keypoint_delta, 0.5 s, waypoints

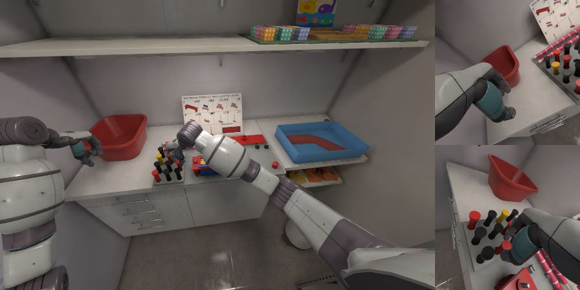R -210 580 518, 1 100 -1, -76 1 65, 25, tips 21 32 153, 30 80 155, 6 76 155. L -535 460 430, 0 100 -1, 13 -1 -99, 43, tips 21 -26 153, 30 -89 155, 6 -90 154. Base. Head -8 42. Camera 1551, 0 67 74, 100 0 0

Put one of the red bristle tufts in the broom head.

R500500500485501513515501487t502520495i500487496m500494497 L500500500499501504501501495t500500500i500500500m500500500 B500500500
